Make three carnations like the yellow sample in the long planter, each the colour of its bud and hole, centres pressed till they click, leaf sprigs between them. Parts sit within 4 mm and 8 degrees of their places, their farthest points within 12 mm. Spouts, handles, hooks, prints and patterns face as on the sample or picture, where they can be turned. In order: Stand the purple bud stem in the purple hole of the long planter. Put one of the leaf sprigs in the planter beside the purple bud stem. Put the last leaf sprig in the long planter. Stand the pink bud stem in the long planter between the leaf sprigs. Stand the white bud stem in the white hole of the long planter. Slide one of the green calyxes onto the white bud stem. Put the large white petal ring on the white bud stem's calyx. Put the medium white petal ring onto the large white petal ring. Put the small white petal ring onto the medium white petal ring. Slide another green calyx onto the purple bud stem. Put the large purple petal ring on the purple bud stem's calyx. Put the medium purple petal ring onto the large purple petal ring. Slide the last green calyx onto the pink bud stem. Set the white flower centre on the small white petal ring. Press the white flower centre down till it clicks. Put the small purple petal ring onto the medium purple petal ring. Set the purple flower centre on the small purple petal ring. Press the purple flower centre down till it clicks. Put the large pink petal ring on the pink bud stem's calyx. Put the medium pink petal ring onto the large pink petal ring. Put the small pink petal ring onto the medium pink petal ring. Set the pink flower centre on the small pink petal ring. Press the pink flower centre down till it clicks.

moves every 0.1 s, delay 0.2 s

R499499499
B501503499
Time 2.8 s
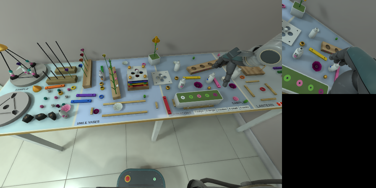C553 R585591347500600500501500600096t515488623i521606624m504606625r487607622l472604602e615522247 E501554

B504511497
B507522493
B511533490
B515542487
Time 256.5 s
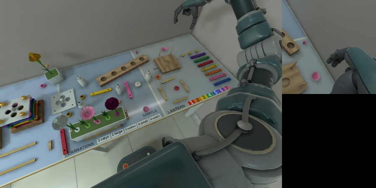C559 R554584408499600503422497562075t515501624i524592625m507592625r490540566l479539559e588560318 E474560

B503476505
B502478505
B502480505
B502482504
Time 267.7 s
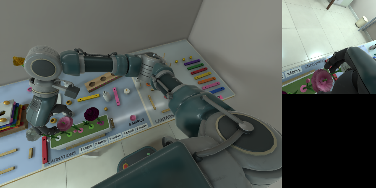C559 R425599282499600500446499416056t515509625i524580626m507580626r490541561l478540556e506581328 E474560

R515478504r500500502
R531474509r500500502l500500501
R543479512l500499501
R549487514r500500502l501499502
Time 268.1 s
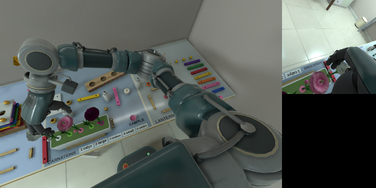C559 R429591283499600500446499416064t515507625i524586626m507586626r490540564l478540558e510577331 E474560

R550493515
R550497515
R549502514
R549507514
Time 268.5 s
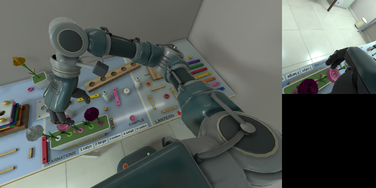C559 R453586290498600500446499416064t515507625i524586626m507586626r491540566l479539560e530577334 E474560

R547515514
R543523513
R536533510499500499500
R527541507
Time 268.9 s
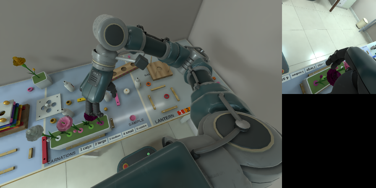C559 R473592296499600500446499416064t515507625i524586626m507586626r491540566l479539560e554581329 E474560

R518547505
R512550503
R507552501
R503549500
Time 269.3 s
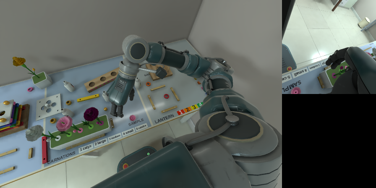C559 R483612299500600499446499416064t515507625i524586626m507586626r491540566l479539560e569586320 E474560

R501532499
R500512499
R499502499501500500500e502496501
Re502496502
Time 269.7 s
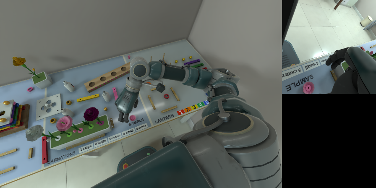C559 R484626300500600499446499416064t515507625i524586626m507586626r491540566l479539560e573590315 E474560

hold
hold
hold
hold
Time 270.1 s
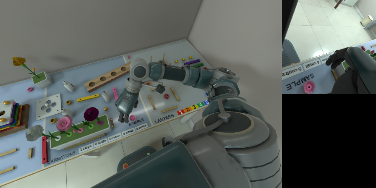C559 R484626300500600500446500416064t515507625i524586626m507586626r491540566l479539560e573589316 E474560

R501513501t500503500i500497500m500495500
R503527503
R503534502t500503500i500497500m500495500
R500534500t500503500i500496500m500494500
R499529498t500503500i500496500m500494500
